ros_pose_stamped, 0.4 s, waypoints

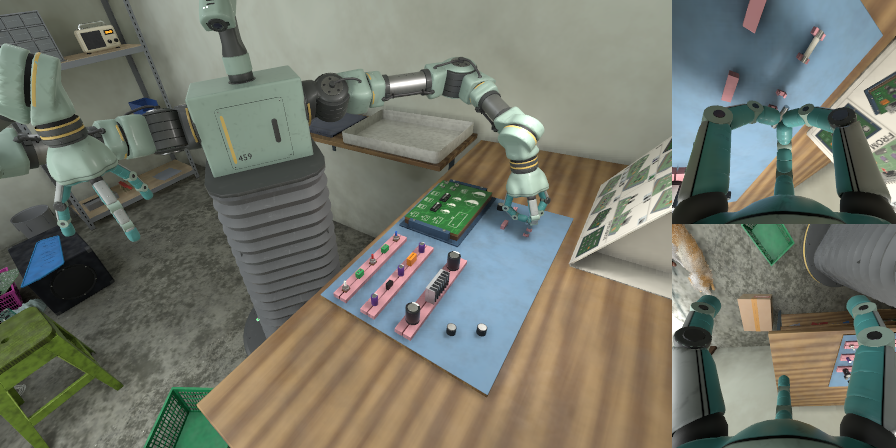R 354 -281 318, 0 0 -100, 0 100 0, 142, tips 0 -82 147, 71 41 147, -71 41 147. L 399 627 49, 24 16 -96, -7 99 15, 3, tips 0 7 133, 12 -7 132, -7 -3 132. Base. Camera 955 -1 624, -79 16 -59, 28 95 -12
right_pose: {position: {x: 0.3544, y: -0.2807, z: 0.3185}, orientation: {x: 0.000, y: -1.000, z: 0.000, w: 0.001}}
right_gripper: {position: 0.1421}
right_thumb: {thumb_x: 0.0000, thumb_y: -0.0818, thumb_z: 0.1467}
right_index: {index_x: 0.0707, index_y: 0.0408, index_z: 0.1467}
right_middle: {middle_x: -0.0707, middle_y: 0.0408, middle_z: 0.1467}
left_pose: {position: {x: 0.3986, y: 0.6266, z: 0.0490}, orientation: {x: -0.026, y: 0.989, z: 0.078, w: 0.126}}
left_gripper: {position: 0.0029}
left_thumb: {thumb_x: 0.0000, thumb_y: 0.0071, thumb_z: 0.1328}
left_index: {index_x: 0.0118, index_y: -0.0067, index_z: 0.1322}
left_middle: {middle_x: -0.0069, middle_y: -0.0034, middle_z: 0.1321}
base: {forward: 0.0000, left: 0.0000, turn_left: 0.000}

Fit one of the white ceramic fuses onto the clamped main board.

right_pose: {position: {x: 0.3548, y: -0.2809, z: 0.3177}, orientation: {x: 0.000, y: -1.000, z: -0.001, w: 0.001}}
left_pose: {position: {x: 0.3078, y: 0.6011, z: 0.0890}, orientation: {x: -0.027, y: 0.988, z: 0.080, w: 0.127}}
left_gripper: {position: 0.0002}
left_thumb: {thumb_x: 0.0000, thumb_y: 0.0005, thumb_z: 0.1279}
left_index: {index_x: 0.0032, index_y: -0.0017, index_z: 0.1267}
left_middle: {middle_x: 0.0007, middle_y: 0.0003, middle_z: 0.1266}
base: {forward: 0.0000, left: -0.0006, turn_left: -0.001}
